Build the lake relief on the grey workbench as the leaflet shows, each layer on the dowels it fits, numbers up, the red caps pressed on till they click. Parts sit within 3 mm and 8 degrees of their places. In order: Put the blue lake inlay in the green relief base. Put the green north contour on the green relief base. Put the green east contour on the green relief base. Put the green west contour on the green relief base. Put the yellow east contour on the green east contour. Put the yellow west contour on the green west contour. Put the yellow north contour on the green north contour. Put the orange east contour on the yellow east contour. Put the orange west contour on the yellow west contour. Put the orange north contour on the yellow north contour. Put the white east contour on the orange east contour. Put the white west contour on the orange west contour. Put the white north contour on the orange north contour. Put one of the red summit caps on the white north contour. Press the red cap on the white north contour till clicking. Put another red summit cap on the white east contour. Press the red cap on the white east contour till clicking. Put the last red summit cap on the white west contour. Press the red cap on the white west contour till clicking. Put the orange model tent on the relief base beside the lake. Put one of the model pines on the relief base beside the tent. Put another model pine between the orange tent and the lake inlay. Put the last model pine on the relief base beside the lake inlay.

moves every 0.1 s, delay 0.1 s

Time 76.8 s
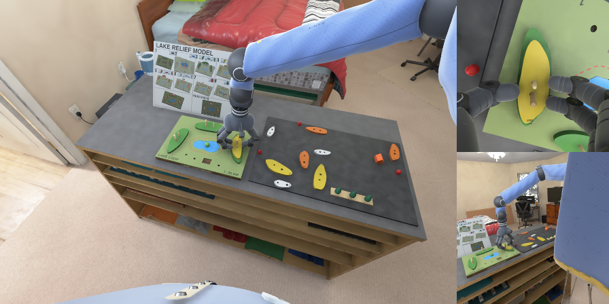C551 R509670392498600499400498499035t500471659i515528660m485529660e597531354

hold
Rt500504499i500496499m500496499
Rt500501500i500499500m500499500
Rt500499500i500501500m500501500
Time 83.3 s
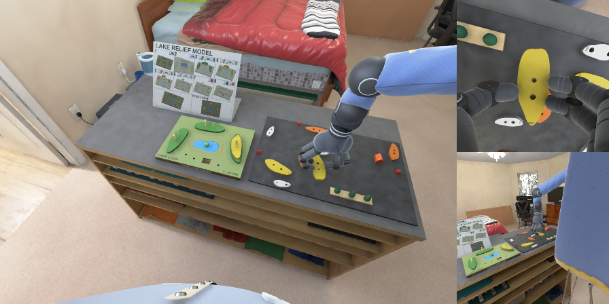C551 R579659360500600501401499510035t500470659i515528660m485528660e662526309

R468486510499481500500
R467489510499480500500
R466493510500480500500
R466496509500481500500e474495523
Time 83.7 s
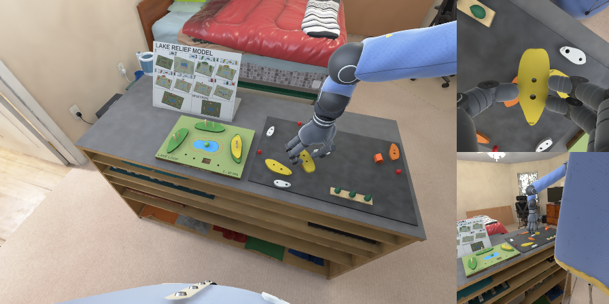C551 R566654364500600500402500481035t500470659i515528660m485528660e653520318

R466497510500481500500
R466497511500481500500
R465499510500480501500
R465499510501480501500e473497519
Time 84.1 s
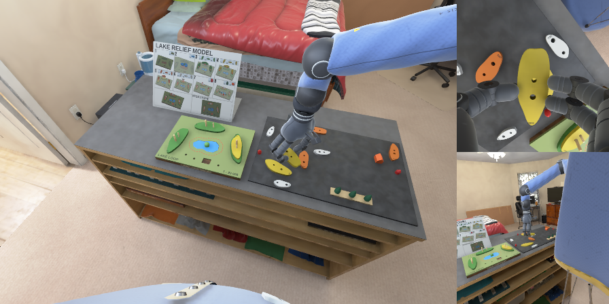C551 R554654368500600500409500458035t500470659i515528660m485528660e641518328

R466499510501480500500e470498520
R466498510501481500500e469498519
R466499510500481500500
R466499510500480500500
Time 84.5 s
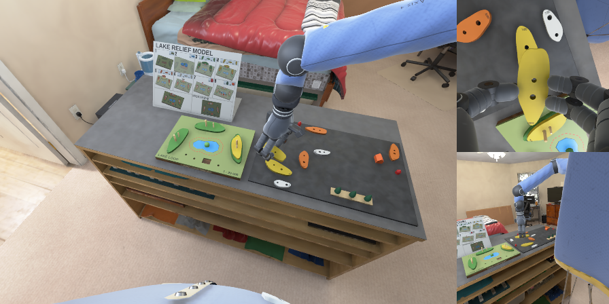C551 R539654374500600500428500431035t500470659i515528660m485528660e628517336

R466499510501480500500
R466498510501481500500
R466498510500481501500e468498514
R465499510500480501500
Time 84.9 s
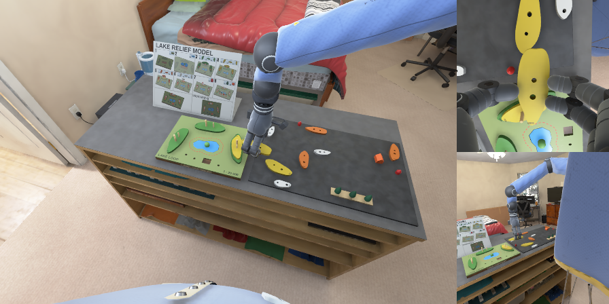C551 R525654378500600500451500413035t500470659i515528660m485528660e615516344

R465499510501480500500
R465499510501481500500
R466498510501481500500
R466498510500480500500
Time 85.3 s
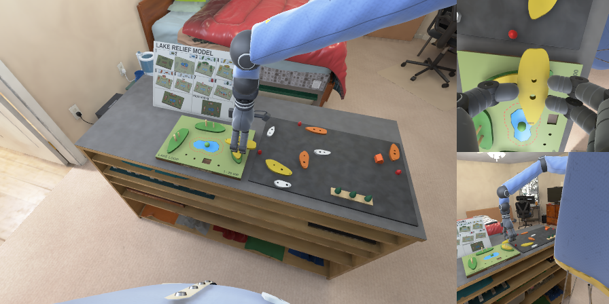C551 R511654383500600500478500402035t500470659i515528660m485528660e600514349

R466498510500480500500e464497509
R466499511501481500500e464497508
R466499510501481500500e465498507
R466499510501480501500t500506498i500495498m500495498e465499506
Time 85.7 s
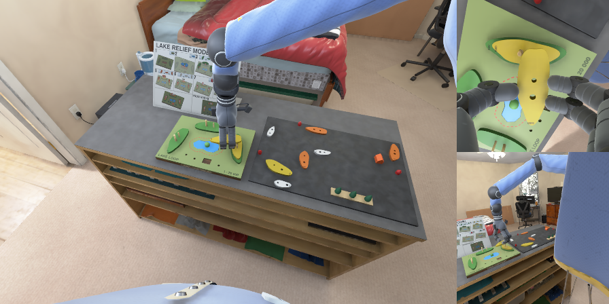C551 R497654388500600500507500400035t500470659i515528660m485528660e585513353

R466499510500480501500
R466499510500481500500
R465499510501481500500
R465499510501480500500
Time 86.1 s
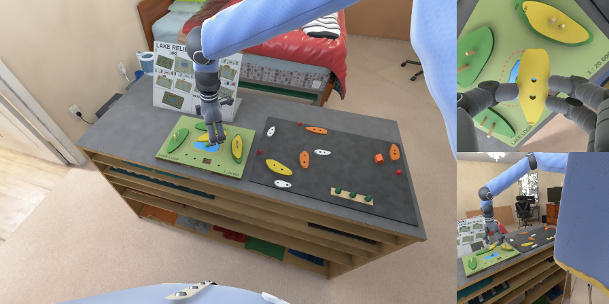C551 R483654393500600500536499407035t500470659i515528660m485528660e570512355

R466499510501480500500
R466499510501481500500
R466499510500481501500
R466500510500481501500e466508501
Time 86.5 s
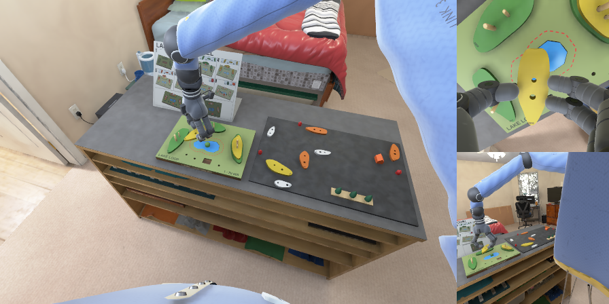C551 R469654398500600500561500421035t500470659i515528660m485528660e555511356

R466500510501480500500e469515502
R466501510501480500500e472521503
R467504510501481500500e472524503
R469506509501482501500e473526503
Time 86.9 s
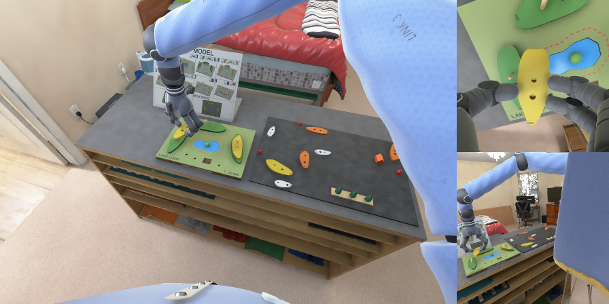C551 R455655403500600500581500442035t500470659i515528660m485528660e542516356

R477509506501486501500e481525503
R487511503501491500500e488520502
R496507500501496500500
hold
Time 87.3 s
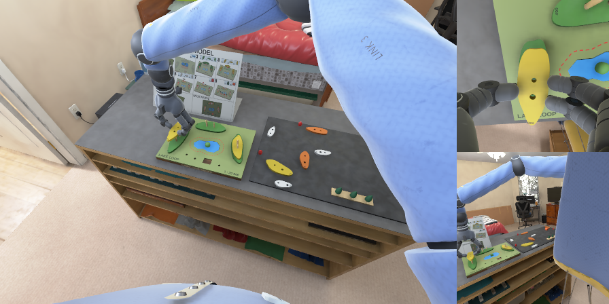C552 R447659405500600500591500458035t500470659i515528660m485528660e534525357

hold
hold
hold
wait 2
R501499499
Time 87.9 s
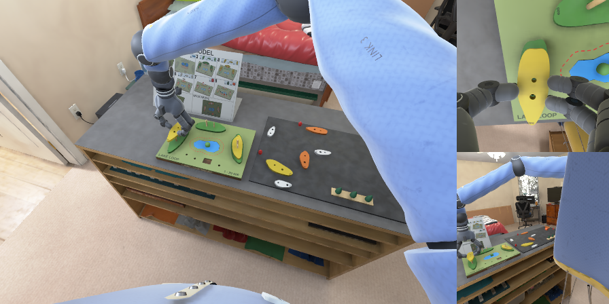C551 R447659405500600501591500458035t500470659i515528660m485528660e533525357

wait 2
R500499499
hold
R499499498
R499499497500499500500
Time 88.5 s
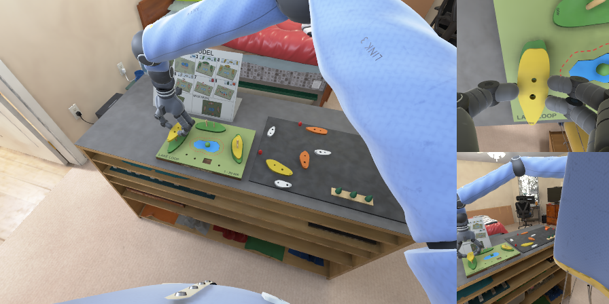C552 R447660405500600501591500458035t500470659i515528660m485528660e534525357

R499500496
R499501497
R499502498
R500504499
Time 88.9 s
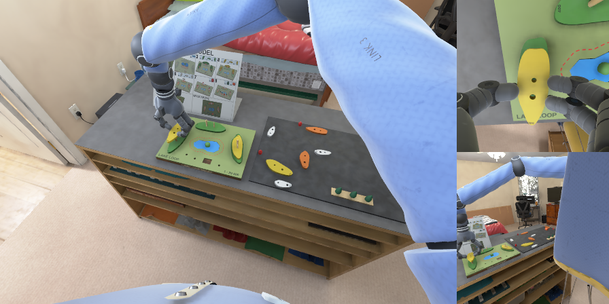C551 R446660405500600500591500458035t500470659i515528660m485528660e533525357

R500505499
R500505499
R500505499
R500505499e499512502
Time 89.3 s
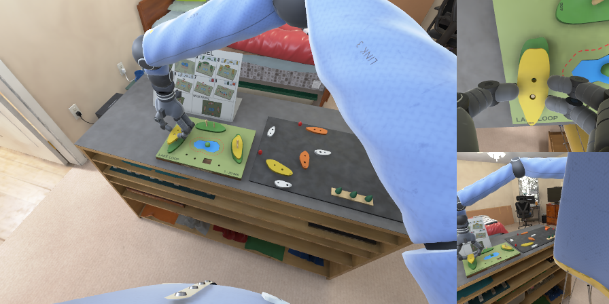C552 R446663405500600500591500458035t500470659i515528660m485528660e533527357

R500506499e502516503
R500508499500500500500e502519503
R500509499e502519503
R500509499e500515502
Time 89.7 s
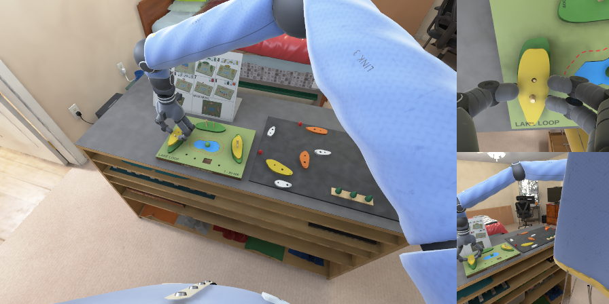C551 R446666405500600500591500458035t500470659i515528660m485528660e534532358

R500507499e498509501
R500507499e496506500
R500504499e498504500
Re498503500
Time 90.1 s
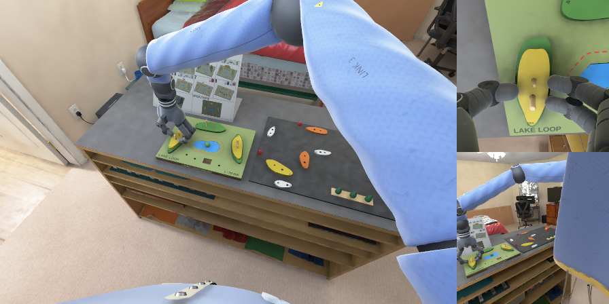C551 R446670405500600500591500458035t500470659i515528660m485528660e534536359

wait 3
Rt500503499i500498499m500498499
Rt500499500i500499500m500499500
Rt500498500i500502500m500502500
Rt500497500i500503500m500503500
Rt500496500i500505500m500505500
Rt500496500i500504500
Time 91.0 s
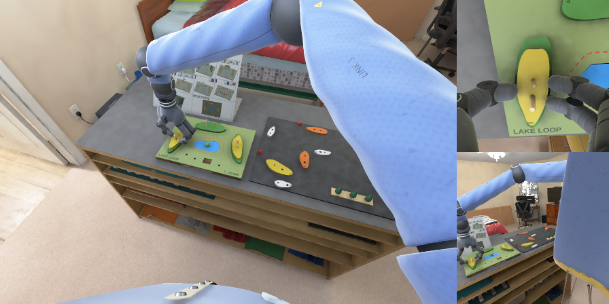C551 R446670405500600500591500458038t500468659i515529660m485529660e533536359

R500498499t500498500
hold
R500493499
R500484499
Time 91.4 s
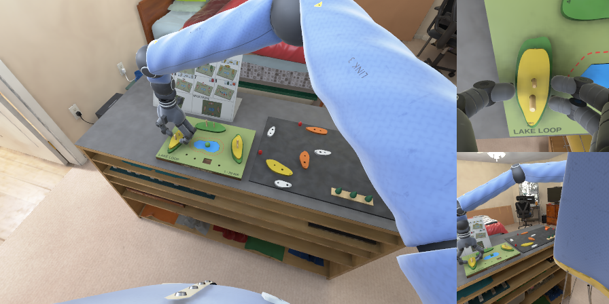C552 R446670405500600500591500458045t500465659i515533660m485533660e533536359

R508476496500497500500
R523473491500492500500
R538476487500487500500
R546484484499484500500
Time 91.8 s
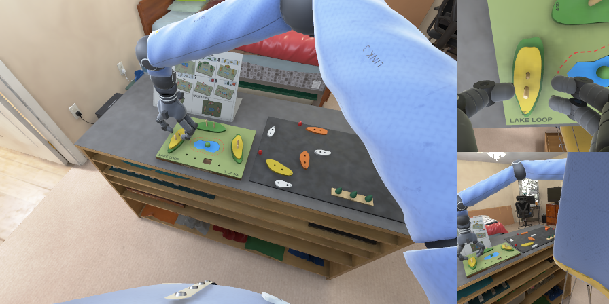C552 R451662403500600501593500463045t500465659i515533660m485533660e539529358

R550492482499483500500
R551496482499482500500
R551498482499482500500
R551499482499482499500
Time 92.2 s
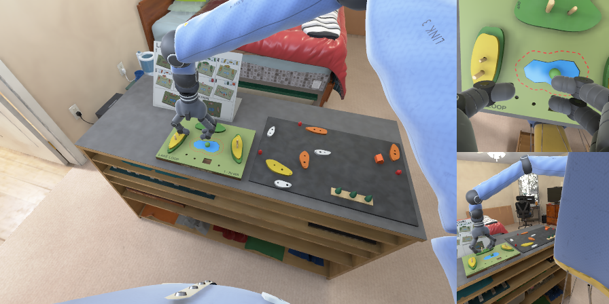C551 R470658396500600501599500487045t500465659i515533660m485533660e558519358

R551499482499483499500
R550499482499483500500
R549499482499482500500e541484489
R550499482499482499500
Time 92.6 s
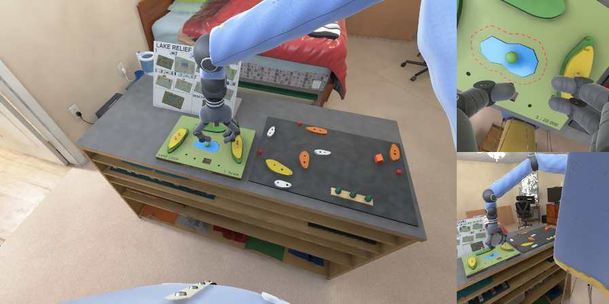C551 R492658389500600501599500513045t500465659i515533660m485533660e578513354

R549499483500483499500
R549499483500483500500
R550499482499482500500
R550499482499482499500
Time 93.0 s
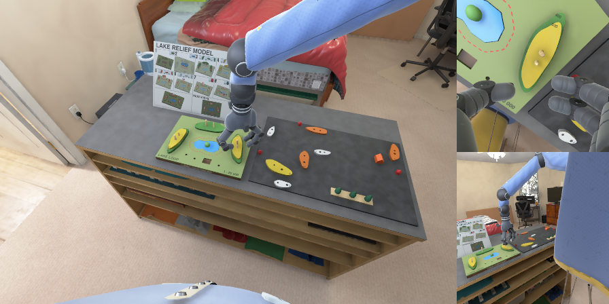C551 R510658382500600501594500535045t500465659i515533660m485533660e594506348

R549501482499483499500e544500483
R549502482500483500500e551509481
R547507484500483500500e546510482
R543513485500484499500
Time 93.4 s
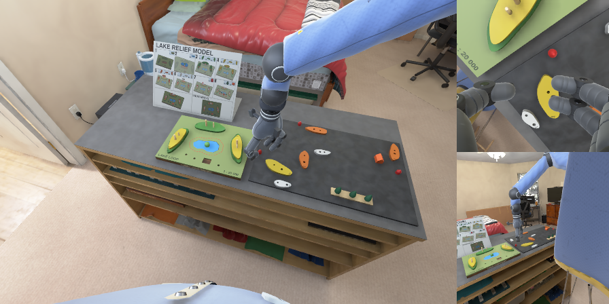C551 R535658374500600500579500561045t500465659i515533660m485533660e614505340

R531517488499487499500
R515516494499492499500e515517498
R504512498500496499500e510518501
R500505499
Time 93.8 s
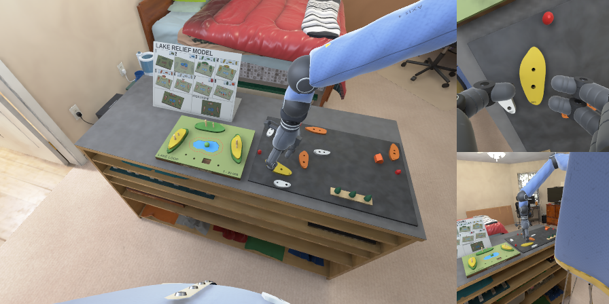C551 R548665369500600500566500575045t500465659i515533660m485533660e624509336

hold
hold
hold
hold
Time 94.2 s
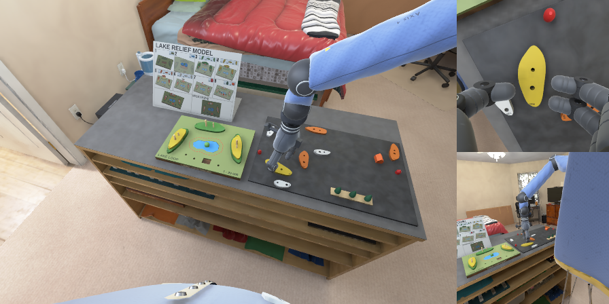C551 R548666369500600500565500576045t500465659i515533660m485533660e625511336

hold
R497499499
R497499499
hold
hold
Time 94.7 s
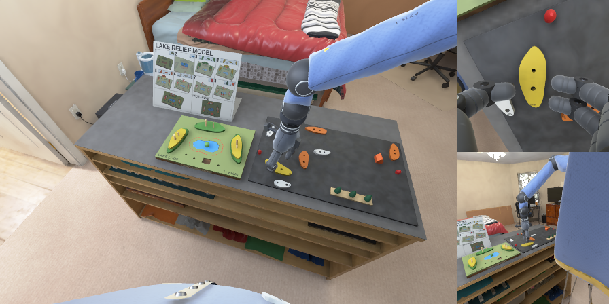C551 R548667369500600500565500576045t500465659i515533660m485533660e624511337

R499505499
R498512499
R498517499500500501500
R498518500
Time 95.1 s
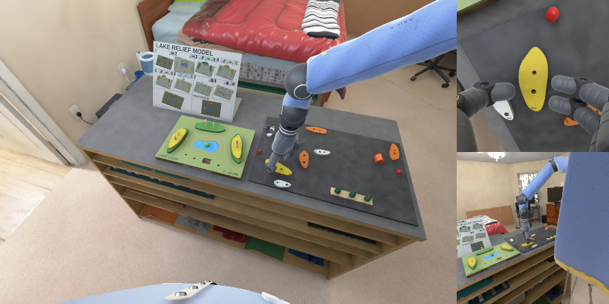C551 R548670369500600500565500576045t500465659i515533660m485533660e624513338

R499515499
R499510499
R499503499
hold
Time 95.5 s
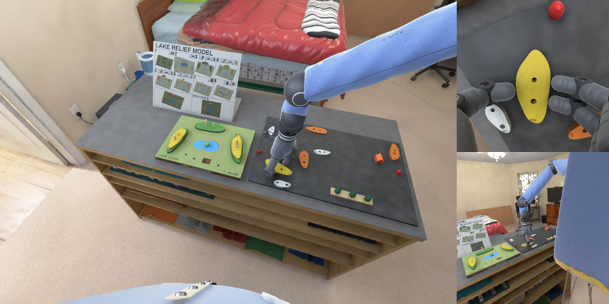C551 R547676369500600500565500576045t500465659i515533660m485533660e624519339

hold
hold
Rt500502500i500496500m500496500
Rt500509500i500495500m500495500
Ri500495500m500495500
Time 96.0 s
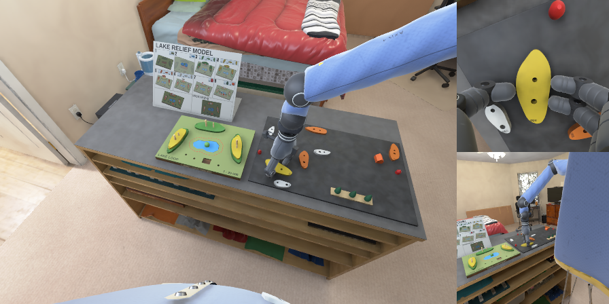C551 R547676369500600500565500576042t500466659i515531660m485531660e624519339

Rt500500499i500499500m500499500
Rt500501498i500498499m500498499
Rt500502498i500497499m500497499
Rm500498499
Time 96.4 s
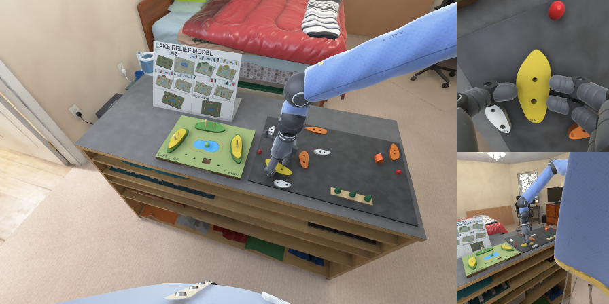C551 R547676369500600500565500576039t500468659i515530660m485529660e624519339

Rt500504498
Ri500497499m500497499
Rt500505498
Ri500496499
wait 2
R499492499
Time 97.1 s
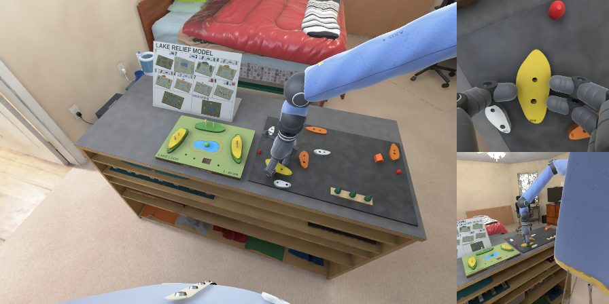C551 R547676369500600500565500576039t500468659i515530660m485529660e624519339

R499484500500502500500
R497478501500509500500
R495476502500516500500
R492476504500519500500e499489497
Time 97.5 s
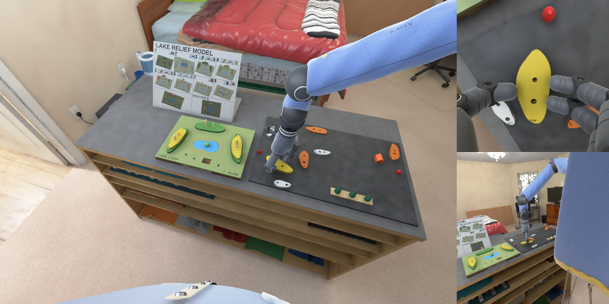C551 R547670369499600500572500570038t500469659i515530660m485529660e625516338

R491477506500520499500
R487478509500520499500
R485481510499520500500
R484485511499520500500
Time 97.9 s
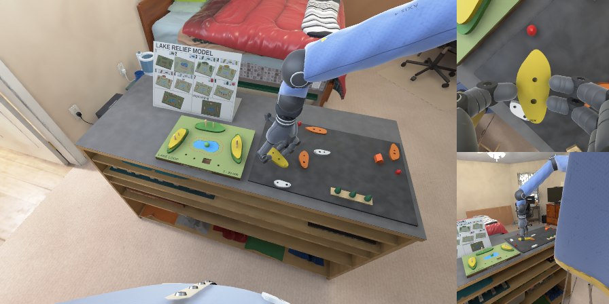C551 R543661373500600500589500546038t500469659i515530660m485529660e624511337

R482487512500519500500
R481489513500519500500
R480491513500520500500
R480493514500520499500
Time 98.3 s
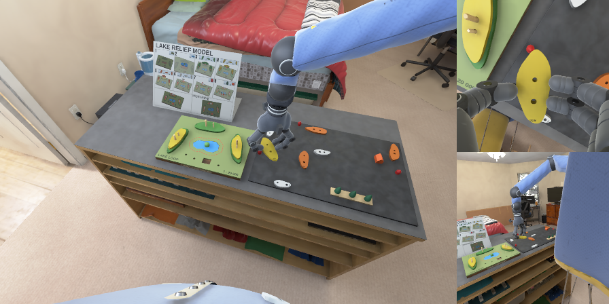C551 R536656378499600500598501518038t500469659i515530660m485529660e620511339

R480494514501519499500e483504510
R479495514501519500500e484504509
R479496514500520500500
R480498515500520500500
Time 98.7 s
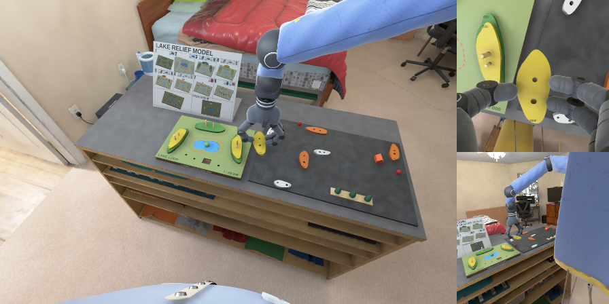C551 R528654385500600500599500489038t500469659i515530660m485529660e613512343

R480499514500519500500
R479499514501519500500
R479499514501520500500
R479499514501520500500
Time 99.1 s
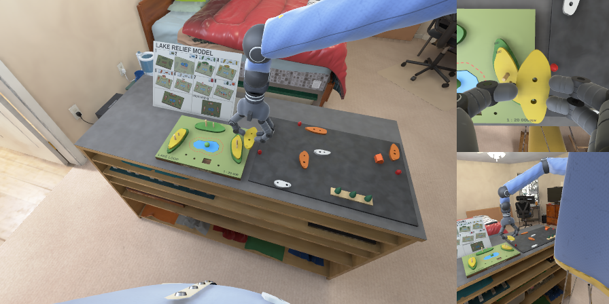C551 R520654391500600500592500461038t500469659i515530660m485529660e606516347

R479498515500520500500
R480498515500520500500
R479499514501519500500
R479499514501519500500
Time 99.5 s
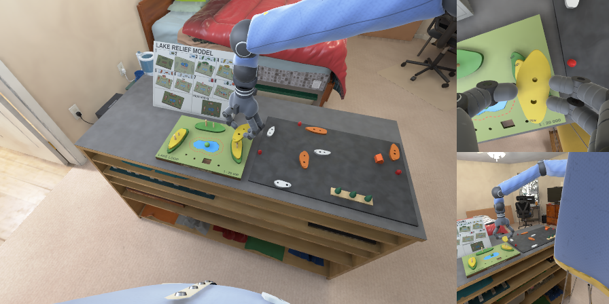C551 R512654398500600500577500436038t500469659i515530660m485529660e599521351

R480499514500520500500
R479499514500520500500e478510508
R479499514501520500500
R479498515501519500500
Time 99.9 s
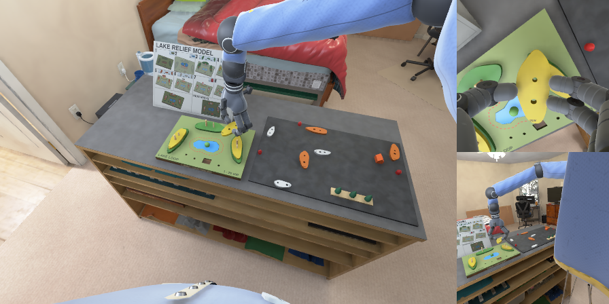C552 R504654404500600500555500416038t500469659i515530660m485529660e591525354

R480499514500519500500
R479500514500520500500
R480500514501520499500
R479500515501519499500
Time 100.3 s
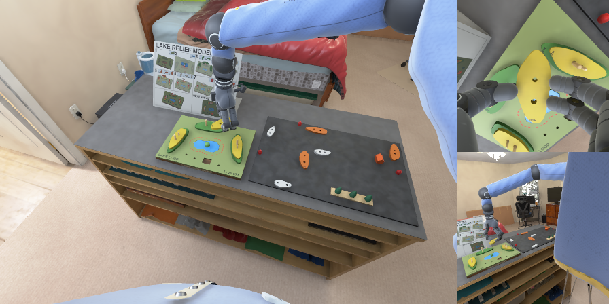C552 R496654411500600500528500404038t500469659i515530660m485529660e583530357

R479500515501519500500e476509505
R480501514500520500500e472501504
R480501514500520500500e471499503
R479503513501520500500e471507504
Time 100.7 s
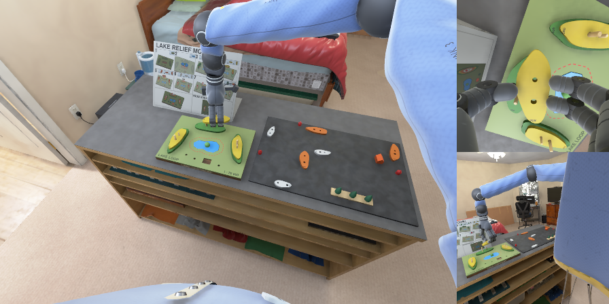C552 R488655417500600499499499400038t500469659i515530660m485529660e573532359

R481506512501519500500
R486508510501514500500
R492510506501509500500t500506497i500495498m500496499
R496506502501505500500
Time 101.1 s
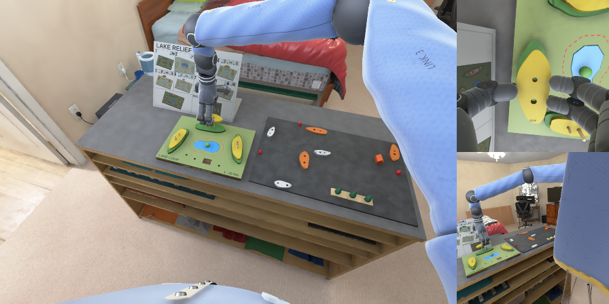C552 R481658422500600500476500403038t500469659i515530660m485529660e563536360

hold
hold
hold
hold
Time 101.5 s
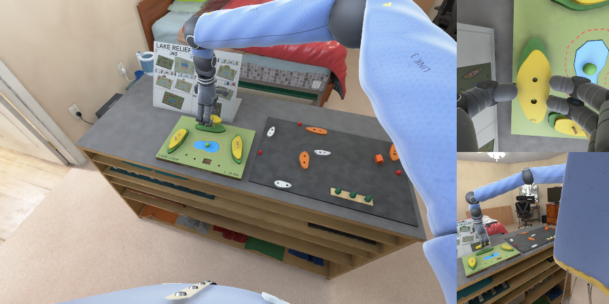C552 R481660423500600500473501404038t500469659i515530660m485530660e562538361

hold
R501502499498499500500
R502504499498498501500
R501505499
R500505499
